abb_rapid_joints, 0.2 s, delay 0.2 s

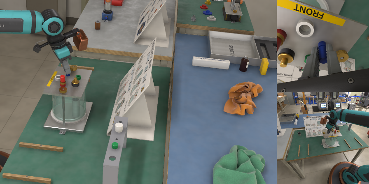R joints -10 -23 120 0 68 -2, 474 74 967, 25 5 -97, -21 98 0, 15. Camera 334 -1427 1841, 24 80 -54, 97 -24 7
MoveAbsJ [-9.9,-22.8,119.8,0.5,68.0,-2.3], vmax, fine, tool0;
g_MoveTo 14.7;

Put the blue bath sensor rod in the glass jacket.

MoveAbsJ [-10.0,-22.8,120.1,0.5,67.5,-2.3], vmax, fine, tool0;
g_MoveTo 27.7;
